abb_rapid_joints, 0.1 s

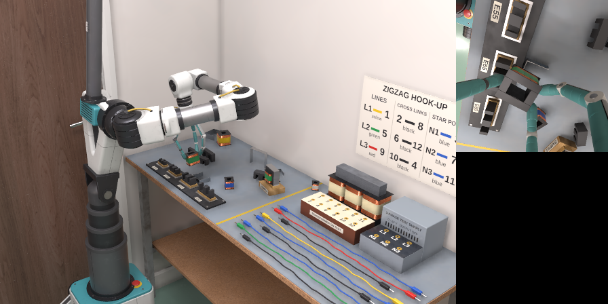R joints 107 28 -92 119 -87 99 -81, 397 -51 923, 11 -17 -98, 98 -13 14, 43, tips 0 -50 200, 15 8 200, -15 8 200. Torso joints 269. Base. Camera -622 -1761 1837, 51 75 -42, 82 -57 0
MoveAbsJ [107.0,27.7,-91.7,119.4,-86.7,98.6,-80.6], vmax, fine, tool0;
g_MoveTo 43.3;
Set_thumb [0.0,-50.3,199.8];
Set_index [14.7,8.4,200.2];
Set_middle [-14.6,8.4,200.1];
Set_torso [269.0];
Set_base [0.0,0.0,0.0];

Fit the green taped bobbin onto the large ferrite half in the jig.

MoveAbsJ [106.6,28.7,-92.5,125.7,-86.8,99.2,-83.0], vmax, fine, tool0;
g_MoveTo 28.8;
Set_thumb [0.0,-37.5,198.8];
Set_index [8.9,-1.1,197.4];
Set_middle [-8.9,-1.1,197.3];
